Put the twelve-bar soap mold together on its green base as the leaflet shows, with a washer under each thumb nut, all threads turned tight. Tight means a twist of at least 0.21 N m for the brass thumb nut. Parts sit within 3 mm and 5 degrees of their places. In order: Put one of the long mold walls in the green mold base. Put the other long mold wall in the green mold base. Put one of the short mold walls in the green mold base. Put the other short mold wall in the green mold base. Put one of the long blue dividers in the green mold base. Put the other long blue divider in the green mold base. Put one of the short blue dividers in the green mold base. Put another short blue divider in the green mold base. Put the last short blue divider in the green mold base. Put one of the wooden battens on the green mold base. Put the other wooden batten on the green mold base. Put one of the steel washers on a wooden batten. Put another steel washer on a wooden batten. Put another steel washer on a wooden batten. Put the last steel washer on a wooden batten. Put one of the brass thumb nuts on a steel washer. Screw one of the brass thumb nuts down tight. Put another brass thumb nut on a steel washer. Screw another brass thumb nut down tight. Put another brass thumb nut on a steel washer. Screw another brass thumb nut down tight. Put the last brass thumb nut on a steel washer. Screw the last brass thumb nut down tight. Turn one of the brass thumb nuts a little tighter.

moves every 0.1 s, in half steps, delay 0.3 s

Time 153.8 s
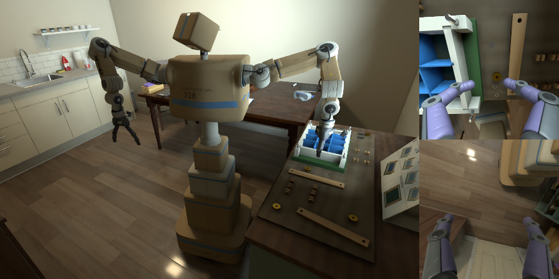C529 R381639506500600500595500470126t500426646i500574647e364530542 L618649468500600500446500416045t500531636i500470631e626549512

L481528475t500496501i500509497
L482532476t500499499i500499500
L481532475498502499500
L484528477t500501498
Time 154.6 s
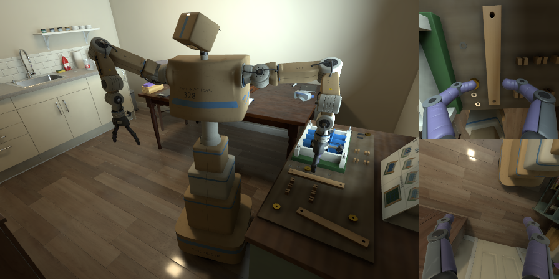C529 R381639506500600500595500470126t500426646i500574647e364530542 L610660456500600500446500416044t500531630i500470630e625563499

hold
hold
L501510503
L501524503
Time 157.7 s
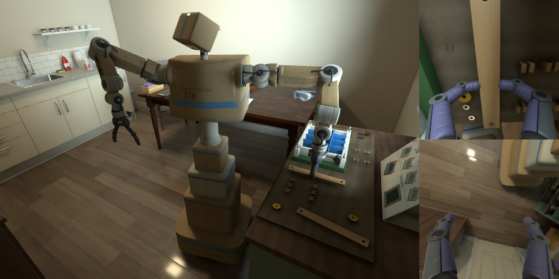C529 R381639506500600500595500470126t500426646i500574647e364530542 L610665456500600500446500416028t500523629i500479630e626562499

L523422552500500500500
L524432553
L527444560
L531476565501500498500
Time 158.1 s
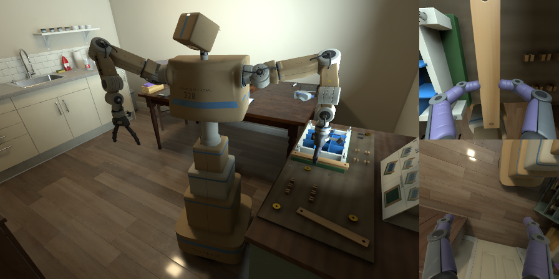C529 R381639506500600500595500470126t500426646i500574647e364530542 L615649466501600499446500416028t500523629i500479630e626548512

L531514565
L524530550
L512522525500498500500
hold
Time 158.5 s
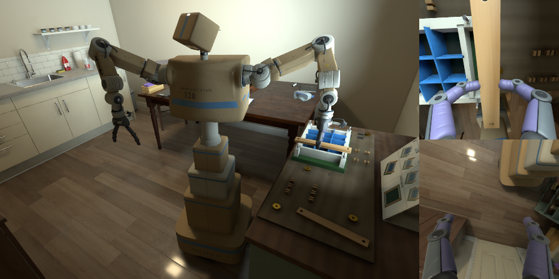C529 R381639506500600500595500470126t500426646i500574647e364530542 L621641478502600499446500416028t500523629i500479630e624539524

L499500502
hold
hold
hold
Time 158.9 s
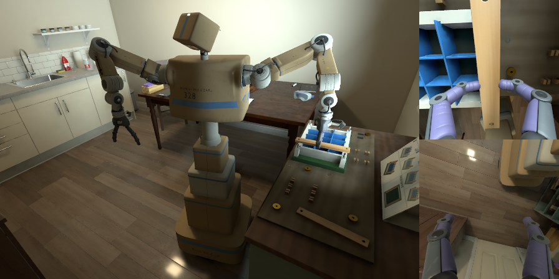C529 R381639506500600500595500470126t500426646i500574647e364530542 L623645483501600499447500415028t500523629i500479630e624540525

L501506506500502500500
L502514508
L501512506
hold
hold
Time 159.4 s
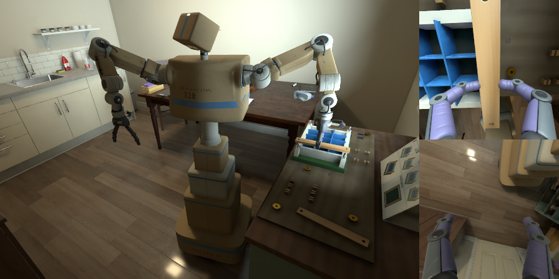C529 R381639506500600500595500470126t500426646i500574647e364530542 L624647483502600499446500416028t500523629i500479630e624541525

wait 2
L498500503
L498504503
L499508502
L501508503
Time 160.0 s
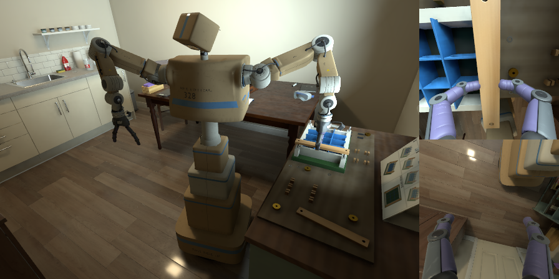C529 R381639506500600500595500470126t500426646i500574647e364530542 L624648483501600499446500416028t500523629i500479630e624541525

L501508503
hold
hold
hold
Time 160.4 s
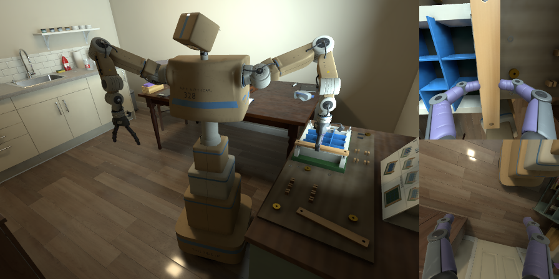C529 R381639506500600500595500470126t500426646i500574647e364530542 L624650483501600499446500416028t500523629i500479630e625542524

L499510502
L501520503
L501516503
Le503510502
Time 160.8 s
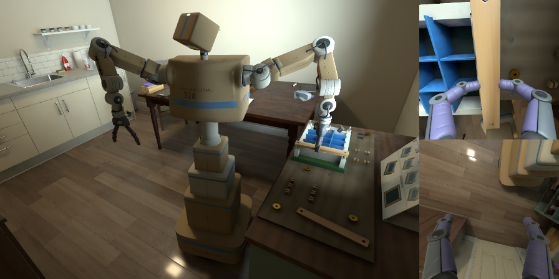C529 R381639506500600500595500470126t500426646i500574647e364530542 L624651483501600499446500416028t500523629i500479630e625543523

hold
hold
L499492504
L499486504
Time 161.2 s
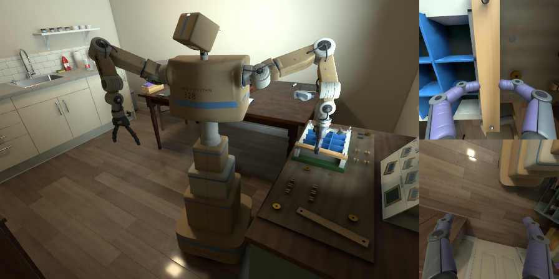C529 R381639506500600500595500470126t500426646i500574647e364530542 L624654483501600499446500416028t500523629i500479630e626545523

L501488503
L502496501
L502498504
L501498506
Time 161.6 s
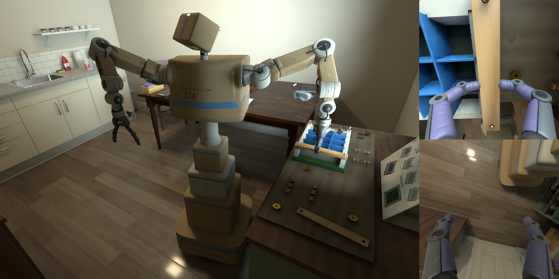C529 R381639506500600500595500470126t500426646i500574647e364530542 L624653483501600499446500416028t500523629i500479630e625544524

L498496506
hold
L497496505
hold
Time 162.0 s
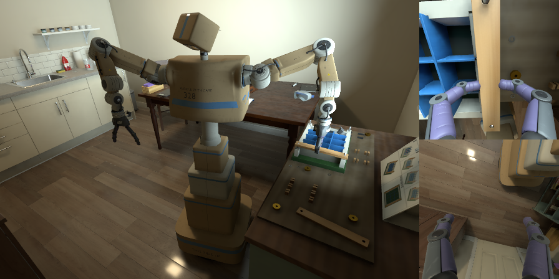C529 R381639506500600500595500470126t500426646i500574647e364530542 L624653483501600499446500416028t500523630i500479630e625544524

L496496502
L497496501
L499496502
hold
L501498503
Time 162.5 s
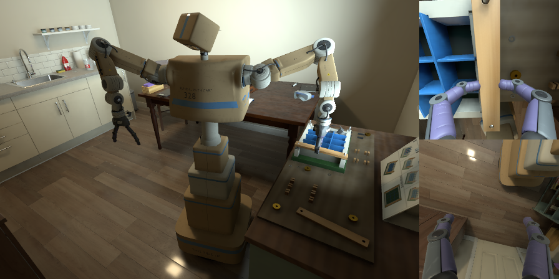C529 R381639506500600500595500470126t500426646i500574647e364530542 L624653483502600499446500416028t500523629i500479630e625544523

hold
L501496506
L499496504
L499500504
L498504503
